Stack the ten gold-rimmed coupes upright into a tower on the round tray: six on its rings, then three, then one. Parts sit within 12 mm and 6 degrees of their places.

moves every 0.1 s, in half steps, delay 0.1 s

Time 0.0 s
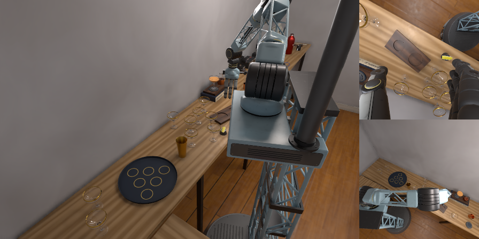C536 R581705618500600501478501403152t500408676i530590678m500590678r470590678e610549546

hold
R492504507500502500500t500503500i500497500m500497500r500497500
R480512517498506501500t500507500i500493500m500493500r500493500
R459524531498514501500t500510500i500490500m500490500r500490500
R441536545500520500500t500510499i500490499m500490499r500490499
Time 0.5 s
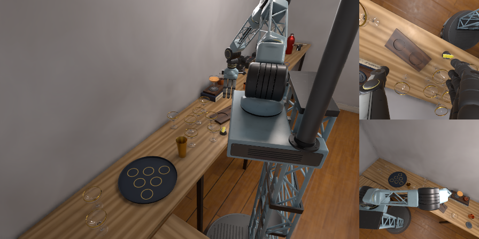C536 R577707621500600500473500404145t500415677i530583679m500583679r470583679e607552549

R427544554500524500500t500509499i500490499m500490499r500490499
R422546559501524498500t500507500i500496500m500496500r500496500
R420546560502526499500t500506500i500496500m500496500r500496500
R420546560502526499500t500497500
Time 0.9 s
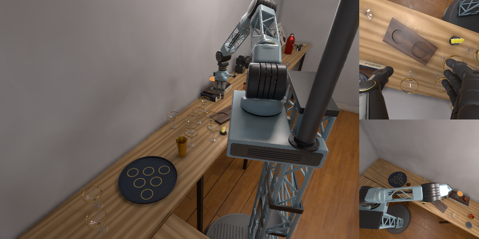C536 R562716633500600500457500410127t500424676i530574678m500574678r470574678e594565557

R422546559502526499500t500500501i500495500m500495500r500495500
R421546562502526499500t500499499i500498500m500498500r500498500
R422546559502526499500t500504499
R426546558502524499500t500503500i500499500m500499500r500499500
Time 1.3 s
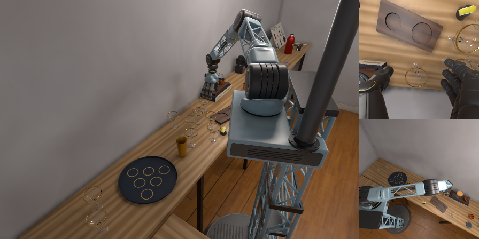C536 R546726645500600499440499420124t500424676i530571678m500571678r470571678e579583563

R437538548502520499500t500507501i500497501m500497501r500497501
R452528536502516499500t500501500i500500501m500500501r500500501
R473516521t500501500i500501500m500501500r500501500
R488506510502504501500
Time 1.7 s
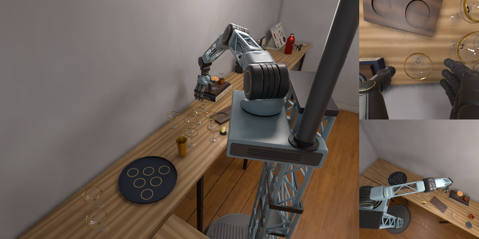C536 R536732653500600499432500427120t500427676i530570679m500570679r470570679e568597564

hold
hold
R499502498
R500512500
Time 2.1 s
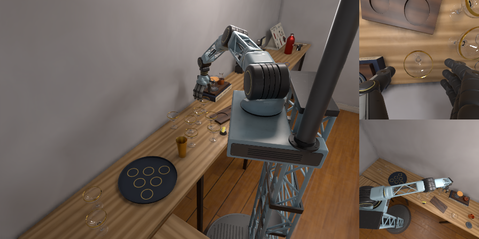C536 R535733654500600500431500428120t500427676i530571678m500571678r470571678e568597564

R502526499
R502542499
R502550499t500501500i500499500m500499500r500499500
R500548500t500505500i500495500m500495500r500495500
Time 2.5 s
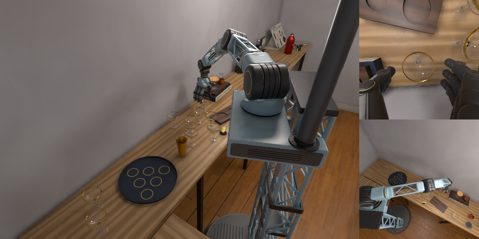C536 R535740654500600500431500427120t500427676i530571678m500571678r470571678e567604564

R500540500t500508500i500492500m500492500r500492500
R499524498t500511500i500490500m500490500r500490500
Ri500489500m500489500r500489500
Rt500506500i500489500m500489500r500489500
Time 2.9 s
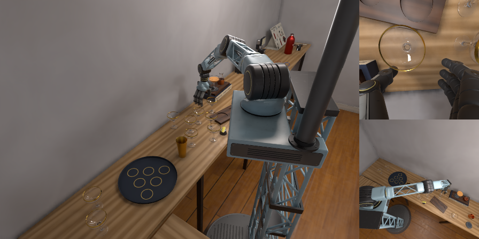C536 R535746654500600500431500427100t500437676i530560678m500560678r470560678e566610564

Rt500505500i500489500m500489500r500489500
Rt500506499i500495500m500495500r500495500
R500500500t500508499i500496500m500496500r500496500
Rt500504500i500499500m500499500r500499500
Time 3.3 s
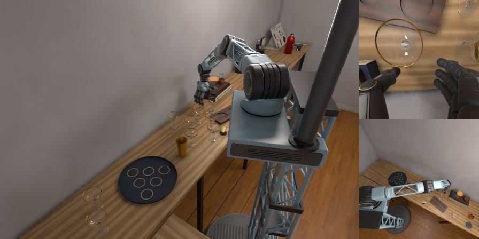C536 R535746654500600500431500427085t500443676i530551678m500551678r470551678e566609564

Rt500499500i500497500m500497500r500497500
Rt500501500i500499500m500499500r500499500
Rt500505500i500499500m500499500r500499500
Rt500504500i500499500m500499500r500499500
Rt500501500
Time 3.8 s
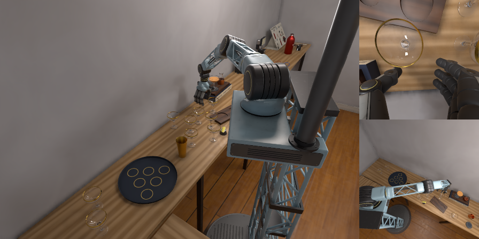C536 R535746654500600500431500427080t500446676i530550678m500550678r470550678e566609564

R502498499t500499500i500503500m500503500r500503500
R502484499t500495500i500507500m500507500r500507500
R506466498t500492500i500510500m500510500r500510500
R522446495500506500500t500489500i500511500m500511500r500511500
R541442490500512500500t500490500i500509500m500509500r500509500
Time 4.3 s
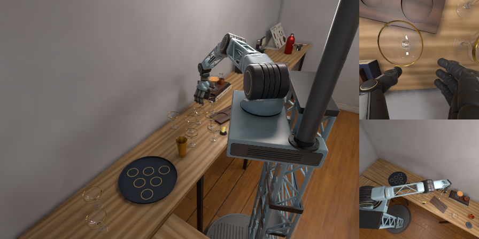C536 R536741653500600500431500428092t500442676i530557678m500557678r470557678e568603564

R563456487500518500500e548438500
R577476485500520500500t500497500e558456499
R571492485498518501500e548476500
R551496490498514501500
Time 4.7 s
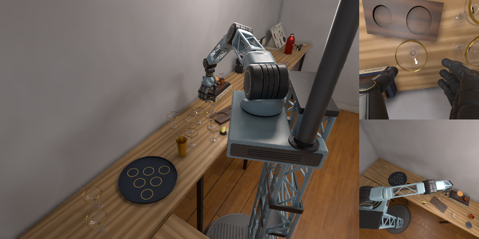C536 R549734651500600501423500437106t500434676i530564678m500564678r470564678e579592564

R525498494
R508498498499502498500
R499500498
hold
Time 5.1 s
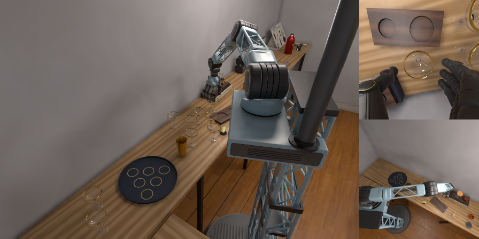C536 R554733650500600500420500440106t500434676i530564678m500564678r470564678e580591564

hold
hold
R500510500
R498524501
R498540499
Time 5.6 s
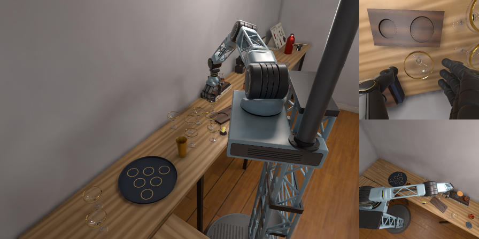C536 R554735650500600500420500440106t500434676i530564678m500564678r470564678e580593564

R498546501t500504500i500499500m500499500r500499500
R500546500t500507500i500495500m500495500r500495500
R502536499t500510500i500492500m500492500r500492500
R502520499t500510500i500490500m500490500r500490500
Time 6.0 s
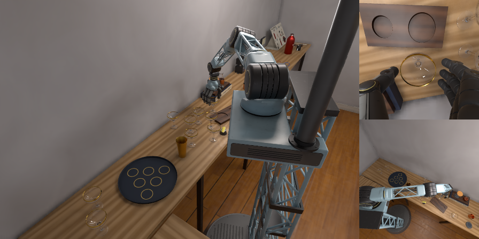C536 R554744650500600499420500440099t500438676i530561678m500561678r470561678e578601564

R500506500t500496500i500489500m500489500r500489500
Rt500496500i500502500m500502500r500502500
Rt500501500i500503500m500502500r500503500
Rt500511500i500497500m500495500r500497500
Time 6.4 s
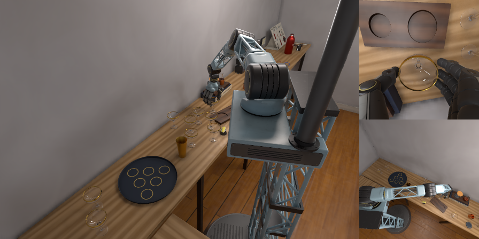C536 R554746650500600500420500440093t500438676i530554678m500555678r470554678e578602564

Rt500513500
hold
Rt500510499i500495499m500491499r500495499
R500496500m500490499
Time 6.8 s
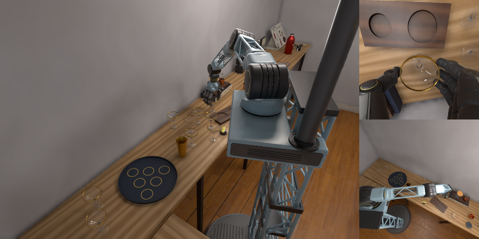C536 R554746650500600500420500440088t500445676i530550678m500556678r470549678e578602564

R500478500t500510499i500496499m500488499
R500454500i500496500r500498500
R502420499
R501396498
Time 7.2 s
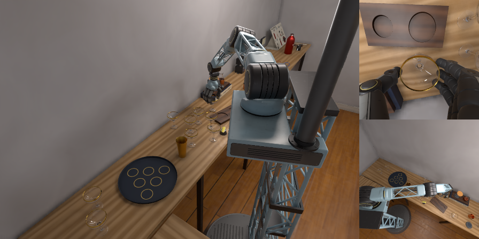C536 R554738650500600500420500440087t500445676i530549678m500555678r470548678e579594564

R496382493
R488384483498498501500
R477396459498496501500
R464412436498492501500
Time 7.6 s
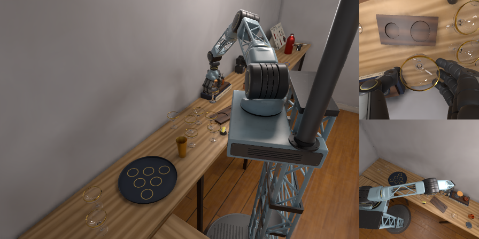C536 R552715646500600500421500439087t500445676i530549678m500555678r470548678e581572561

R453436414500490500500e493400471
R445456402500490500500
R441474397498490499500
R441484397498488499500
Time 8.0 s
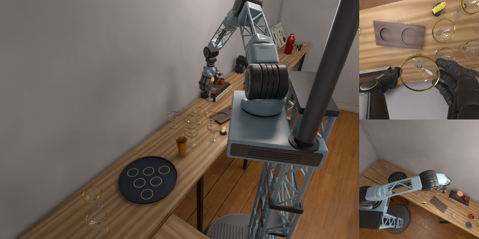C536 R542705628500600501425501434087t500445676i530549678m500555678r470548678e577553554

R441492395498488501500
R441496395498488501500
R443496396498490501500
R443498396498488499500
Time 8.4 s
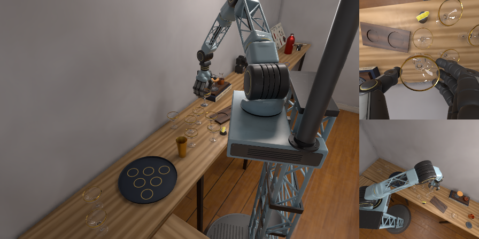C536 R529704606500600501431501428087t500445676i530549678m500555678r470548678e569542549

R443498396498488499500
R441498395498488501500
R441498395498490501500
R443498396498490501500
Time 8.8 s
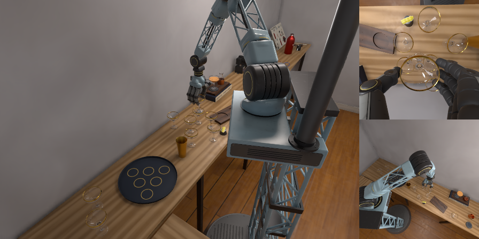C536 R517704585500600501437500423087t500445676i530549678m500555678r470548678e557534543

R441498397500488500500
R441498397500488500500
R441498395498488499500
R441498395498488499500
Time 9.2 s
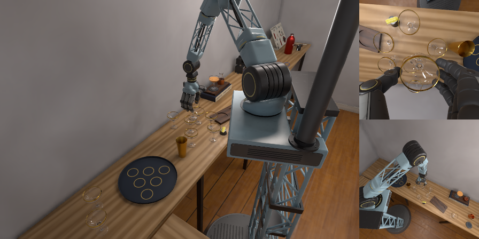C536 R505704564500600500443500418087t500445676i530549678m500555678r470548678e542528535

R443500396500488500500
R443498396500490500500
R441498395498490501500
R441498397498488501500
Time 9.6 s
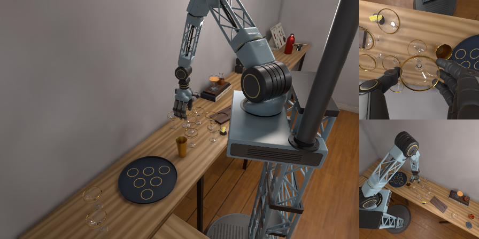C536 R493704542500600500450500414087t500445676i530549678m500555678r470548678e526525525

R444500398500488500500
R441500397500488500500
R440504393499488498500
R443506396499488498500
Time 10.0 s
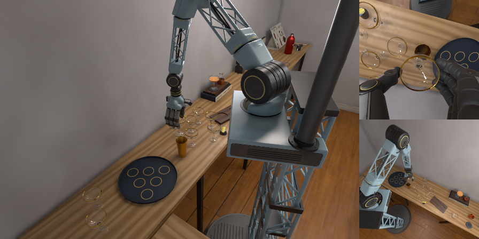C536 R481704521500600500457500410087t500445676i530549678m500555678r470548678e509523511

R444510398498488501500
R442512399498488501500
R444516398500490500500
R441520397500490500500
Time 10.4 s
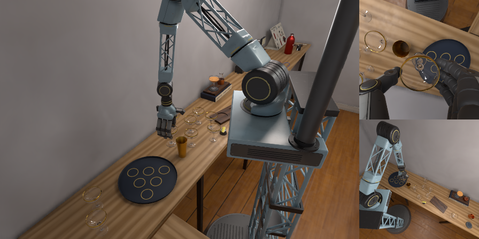C536 R470707500500600500465500406087t500445676i530549678m500555678r470548678e493525496

R442526399500488500500
R445532402500488500500
R448544407500490500500
R450556411501490502500
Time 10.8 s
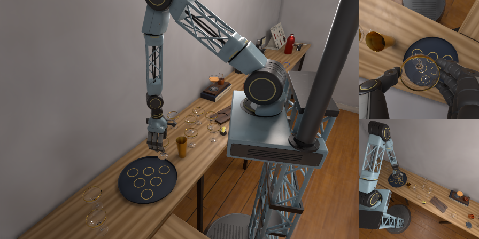C536 R459713482500600500471500404087t500445676i530549678m500555678r470548678e482529483

R458572425501492502500
R467582441500494500500
R481576466498496501500
R491558486
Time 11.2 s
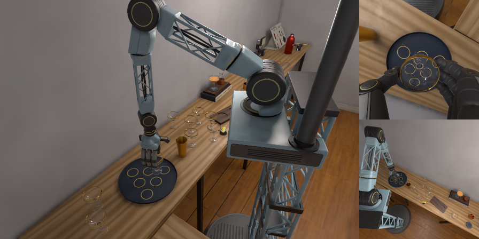C536 R451730467501600500477500403087t500445676i530549678m500555678r470548678e465546467

R499528498
R500508500501500502500
hold
hold
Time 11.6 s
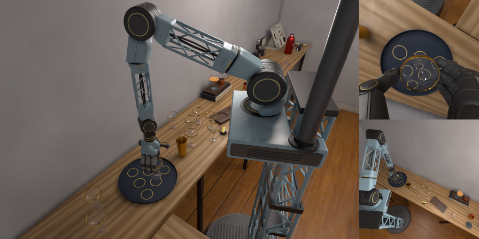C536 R451734467500600500477500403087t500445676i530549678m500555678r470548678e463549466

R500506500
R498514499
R495524497
R493530498
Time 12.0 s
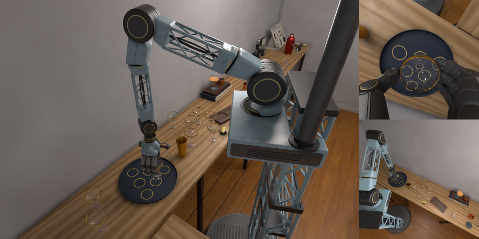C536 R450736466500600500477500403087t500445676i530549678m500555678r470548678e463551465

R496532499
R498530499
R498522501
R500516500t500507500i500498500m500491500
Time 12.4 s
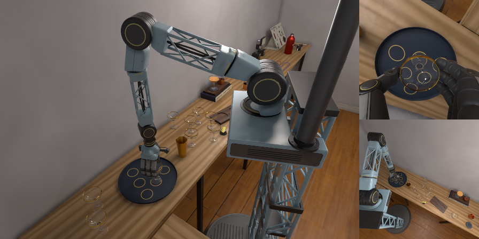C536 R449743466500600500477500403087t500445676i530549678m500555678r470548678e459558465

R501508502t500502500i500499500m500497500r500499500
Rt500499500i500501500m500501500r500501500
R500500500
Rt500499500i500501500m500501500r500502500
Ri500502500m500501500r500502500
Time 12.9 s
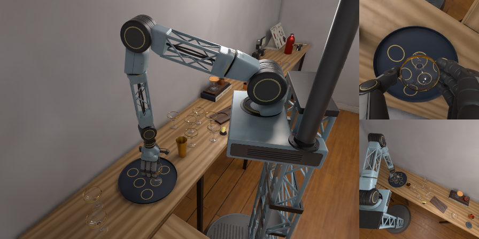C536 R449744466500600500477500403090t500443676i530550678m500557678r470548678e459560464

Rt500497500i500504500m500503500r500504500
Rt500493500i500510500m500507500r500508500
Rt500490500i500512500m500510500r500513500
Rt500492500i500510500r500512500
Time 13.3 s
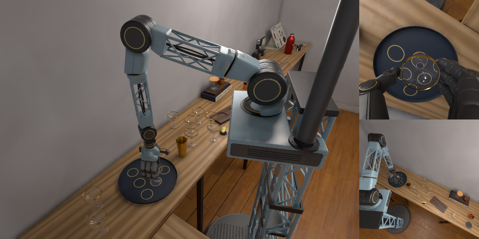C536 R449744466500600500477500403099t500439676i530557678m500562678r470554678e459560464

Rt500496500m500503500
Rm500499500
R500496500m500498500
R499480498m500497500
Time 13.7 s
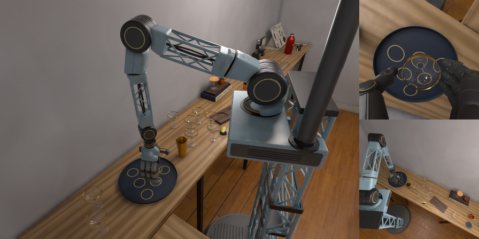C536 R449744466500600500477500403109t500434676i530564678m500567678r470564678e459559464

R496458493500498500500
R480434475500494500500
R463424453500490500500
R445434431500488500500
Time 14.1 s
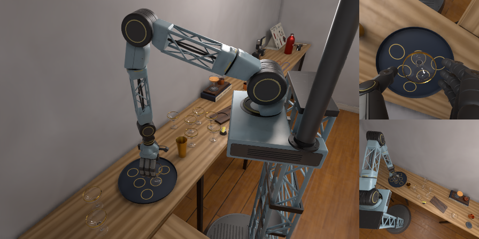C536 R447734463500600500479500402107t500434676i530564678m500564678r470564678e463549462

R435454417499484498500
R429472411499482498500
R426484410500482500500
R426494408500482500500
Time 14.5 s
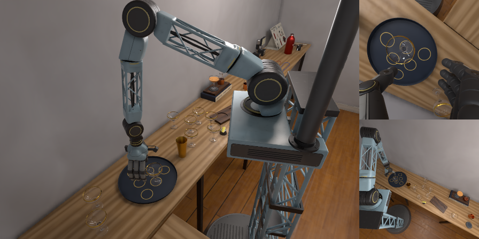C536 R434725446500600500491500400107t500434676i530564678m500564678r470564678e463545455

R425500406500482500500
R425506406500482500500
R426510408498482501500e480536454
R428510407498480501500e480540454
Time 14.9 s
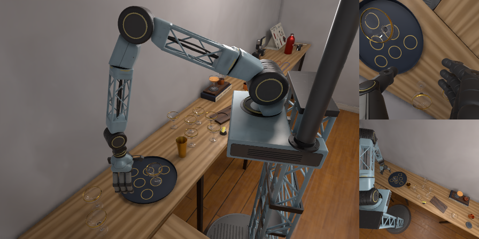C536 R418726427501600500503500400107t500434676i530564678m500564678r470564678e459552446

R426510408499480502500e479546458
R426514408501482502500e480550462
R426514408501482502500e479556460
R428518409498482501500e481560460
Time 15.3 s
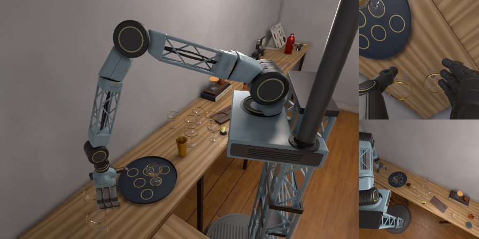C536 R403728408501600500517500401107t500434676i530564678m500564678r470564678e455562438

R434520416498482501500e483562459
R448522434499488502500e486556469
R466522456501492502500
R483514480
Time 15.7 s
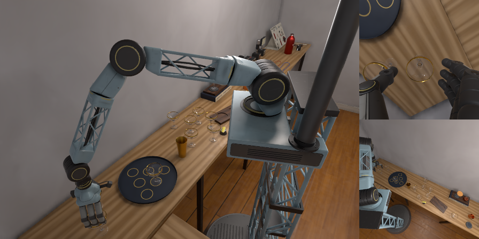C536 R392732394501600500527500404107t500434676i530564678m500564678r470564678e452572432

R494504495499498502500
hold
hold
hold
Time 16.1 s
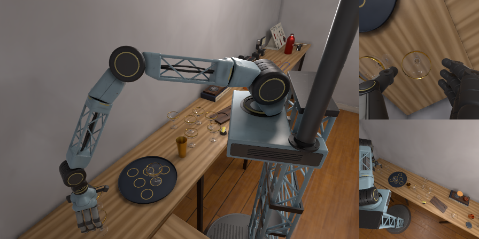C536 R390733391500600500529500404107t500434676i530564678m500564678r470564678e452575431

hold
R499506502
R498512507
R497522509
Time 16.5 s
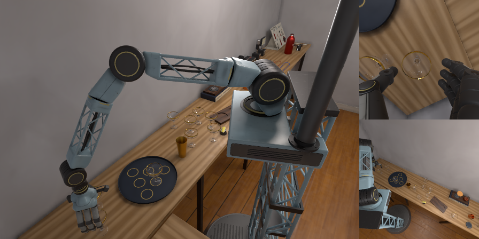C536 R389734391500600500529500404107t500434676i530564678m500564678r470564678e452575431

R497530509
R497536505
R499540502t500501500i500498500m500498500r500498500
R500536500t500505500i500495500m500495500r500494500
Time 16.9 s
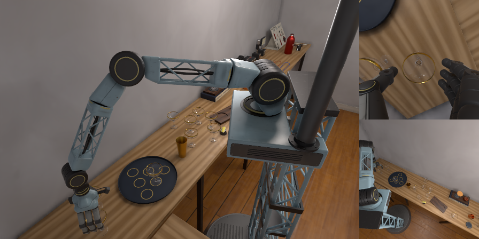C536 R389741393500600500529500404107t500434676i530564678m500564678r470564678e450582431

R502528499t500508500i500492500m500491500r500491500
R502514499t500511500i500490500m500489500r500489500
Rt500509500i500489500m500489500r500494500
R500500500t500498500i500495500m500495500r500494500
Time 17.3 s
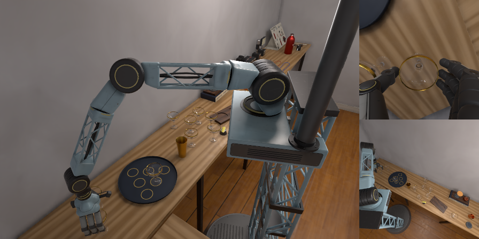C536 R389746393500600500529500404091t500441676i530555678m500555678r470554678e450585430

R500500500t500495500i500501500m500499500r500499500
Rt500500499i500501500m500498500r500498500
Rt500506500i500498500m500496500r500497500
Rt500509500i500495500m500495500r500496500
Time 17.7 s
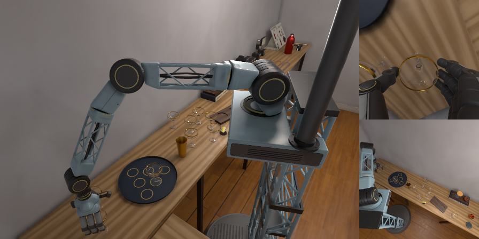C536 R389746393500600500529500404092t500439676i530552678m500554678r470551678e450585430

Ri500496500
R500496500t500510500i500494500m500490500r500494500
R500480500i500495500
R500458500i500495500m500488500r500495500
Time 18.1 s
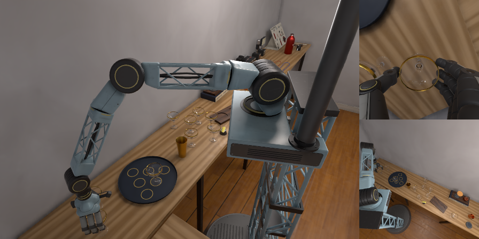C536 R389745393500600500529500404088t500443676i530548678m500555678r470546678e450584431

R500428500t500510500
R502406501
R503392503
R509390510
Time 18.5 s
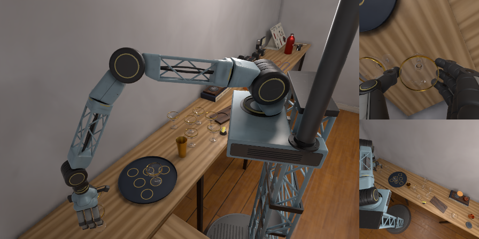C536 R389730393499600500529500404088t500442676i530547678m500554678r470545678e453570433

R525398526501498498500
R540408542501496498500
R557430558499494498500
R567448569499492498500
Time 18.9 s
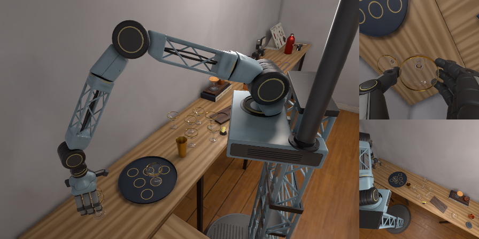C536 R395710399499600500530500405088t500442676i530547678m500554678r470545678e460551439

R576468577499492498500
R577478579499492498500
R581486580499492498500
R579490580502492499500
